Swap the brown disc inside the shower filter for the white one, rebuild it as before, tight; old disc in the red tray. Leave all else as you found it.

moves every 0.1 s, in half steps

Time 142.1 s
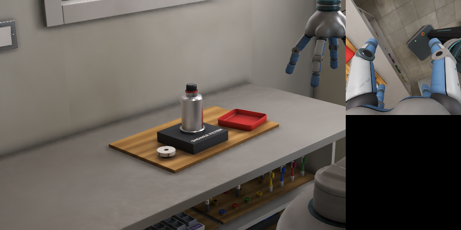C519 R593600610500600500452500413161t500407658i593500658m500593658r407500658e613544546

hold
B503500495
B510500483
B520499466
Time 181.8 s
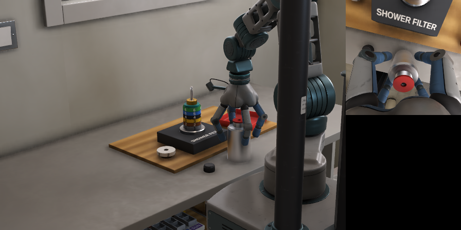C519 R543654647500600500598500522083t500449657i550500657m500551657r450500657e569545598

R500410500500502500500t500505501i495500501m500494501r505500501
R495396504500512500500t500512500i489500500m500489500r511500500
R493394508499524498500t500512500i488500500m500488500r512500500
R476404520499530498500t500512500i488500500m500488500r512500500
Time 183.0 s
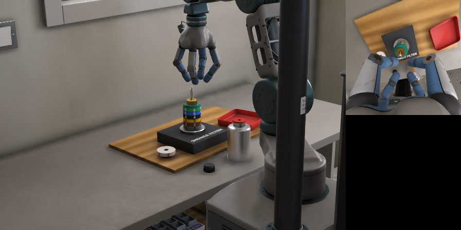C519 R512619672500600499594499466039t500470656i528500655m500527655r473500655e550548610

R463516530502528499500
R483510516501518502500t500498501
hold
hold
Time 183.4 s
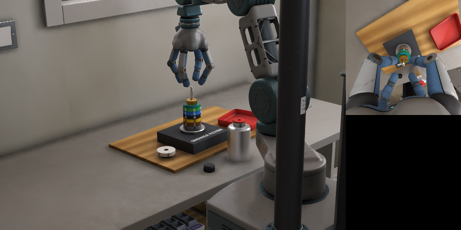C519 R509620675500600500590500456048t500467657i533500657m500533657r467500657e546550614

R502500499502500499500
hold
hold
hold
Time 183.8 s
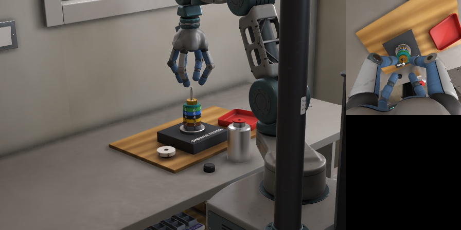C519 R509620675500600500590500456048t500467657i533500657m500533657r467500657e546550613

R500518500500506500500
R500540500500512500500
R500560500500514500500
R500566500500514500500
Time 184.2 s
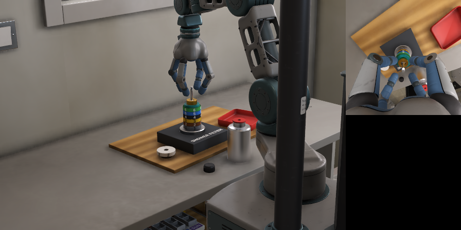C519 R509629675500600500586500449048t500467657i533500657m500533657r467500657e545550614

R500556500500514500500
R500536500501516502500t500506500i495500500m500494500r505500500
R500516500501522502500t500512500i489500500m500488500r512500500
R500504500500520500500t500512500i489500500m500488500r512500500
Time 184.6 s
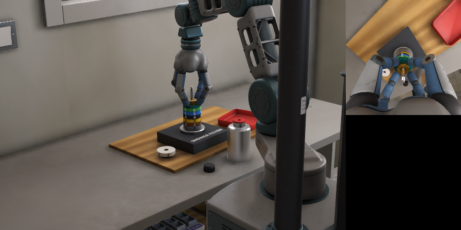C519 R509636675500600500578500438032t500475658i526500657m500526657r474500657e544551616

R498500501500476500500t500502500i495500500m500495500r505500500
R500500500500426500500t500507496i490500495m500490495r510500495
R500500500500398500500t500516491i477500487m500475486r524500486e514506507
R500500500500392500500t500524485i465500476m500464475r535500475
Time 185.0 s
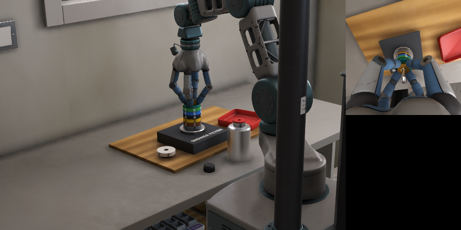C519 R509636675500600500599500485024t500479656i521500656m500521656r479500656e545552616

R500498500500392500500t500525484i463500474m500463473r537500473
R500498500500392500500t500524485i464500475r536500474
R500496500501392502500t500524486m500464474
R500496500501392502500
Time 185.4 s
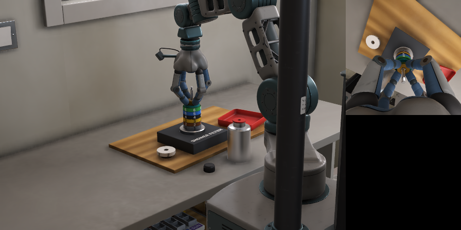C519 R509636675500600500581500559023t500479655i521500656m500521656r479500656e547553617

R500496500500392500500
R500496500500392500500
R500496500498392501500
R500496500500392500500e510510507
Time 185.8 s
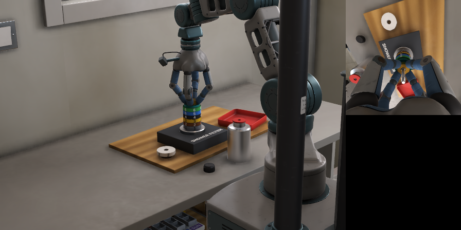C519 R509636675500600500526500597023t500479655i521500656m500521656r479500656e548553617

R500496500500392500500
R500496500500392500500
R500496500500394500500
R500496500500394500500
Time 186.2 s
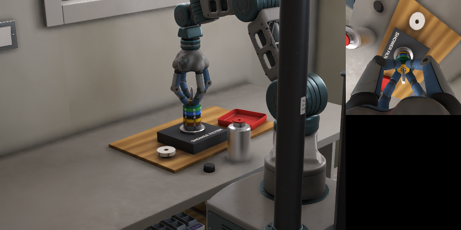C519 R509636675500600500443500582023t500479655i521500656m500521656r479500656e550555618

R500496500500392500500
R500496500500392500500
R500496500500392500500
R500496500500392500500
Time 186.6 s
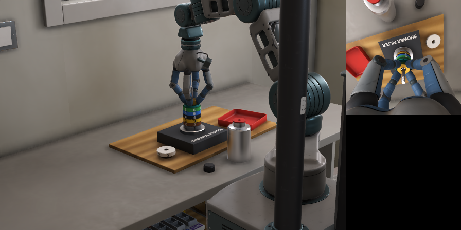C519 R509636675500600500404500527023t500479655i521500656m500521656r479500656e551555618

R500496500500392500500
R500496500500394500500e506510504
R500496500502394499500
R500496500502392499500
